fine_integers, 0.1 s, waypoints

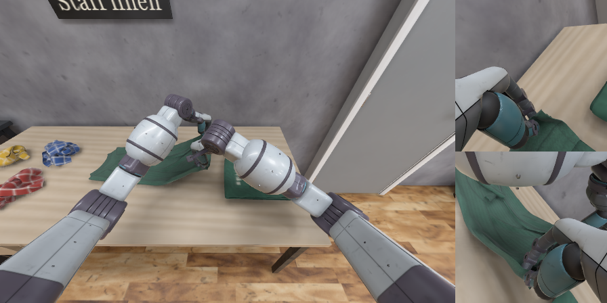R 645 109 951, 0 0 -100, 84 55 0, 0, tips 24 56 150, 35 69 153, 6 66 152. L 858 121 951, 1 -1 -100, -88 47 -1, 0, tips 24 -53 151, 29 -74 156, 6 -70 154. Base. Head 0 43. Camera 197 0 1451, 73 0 -68, 0 -100 0
64476,10915,95084,14937,27611,51,0,2367,5578,14964,3538,6950,15342,587,6635,15210,85841,12054,95055,-16193,26900,-154,0,2425,-5344,15051,2871,-7397,15552,611,-7025,15428,0,0,0,4,7505

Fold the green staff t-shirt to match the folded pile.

63841,8655,96172,14413,27948,42,0,2590,8193,13648,2936,4820,14357,650,5858,14813,85115,9782,96157,-17169,26311,-140,0,2642,-8338,13523,2880,-4635,14333,695,-5835,14800,-1,-36,0,4,7345
